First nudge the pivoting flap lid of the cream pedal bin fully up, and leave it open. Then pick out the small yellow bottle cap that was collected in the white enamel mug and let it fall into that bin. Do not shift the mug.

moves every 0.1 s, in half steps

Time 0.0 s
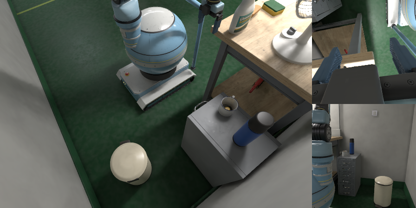C561 R556647436500600500443500582094e481515471

R500498500500500500460
R496502496500498500460
R488510488500496498460
R473526475498494496460
R459540461498490494460
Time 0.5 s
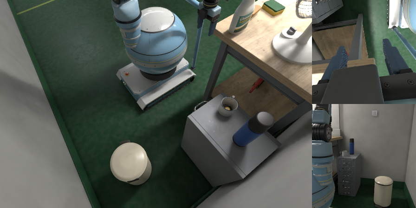C561 R553651433502600499440502580065e480515470

R447552449496486492460
R439560441494484492460
R437564439494482492460
R435566439492482492460
R433564439490484492467
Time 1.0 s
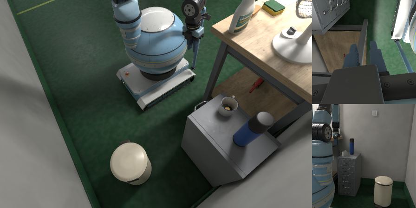C561 R536668417510599495429511570020e477519458

R433564441490484492500
R433564441490484492500
R433564441488484494500
R433564441488484494500
R431564444488484494500
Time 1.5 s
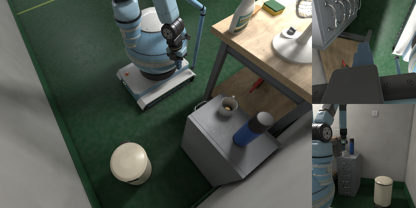C561 R518686401517598487421522557000e473527442

R429566444488484496500
R431564448486484496500
R429566448486486496500
R429566450486486498500
R427568452486486500500e505556444
